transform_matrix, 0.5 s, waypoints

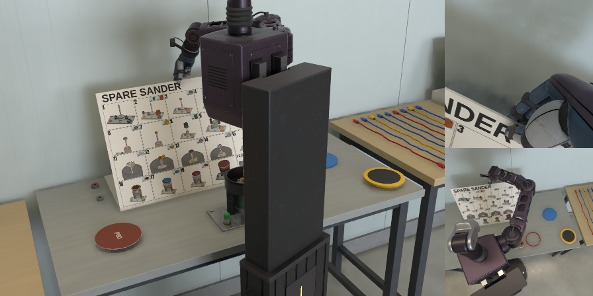R 602 -238 380, -10 36 -93, 88 -40 -25, 0, tips 13 34 104, 20 43 105, 6 43 106, -8 34 48, -18 35 44. Base. Camera -846 923 952, 66 -63 -42, -70 -71 -4
matrix: 0.456 0.884 -0.099 0.602 0.845 -0.396 0.360 -0.238 0.279 -0.248 -0.928 0.380; gripper: 0.000; thumb: 0.013 0.034 0.104; index: 0.020 0.043 0.105; middle: 0.006 0.043 0.106; ring: -0.008 0.034 0.048; little: -0.018 0.035 0.044
base: 0.000 0.000 0.000

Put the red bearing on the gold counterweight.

matrix: 0.398 0.914 0.076 0.525 0.868 -0.402 0.293 -0.209 0.298 -0.051 -0.953 0.408; thumb: 0.018 0.065 0.085; index: 0.016 0.029 0.098; middle: 0.003 0.025 0.094; ring: -0.009 0.035 0.047; little: -0.018 0.035 0.042
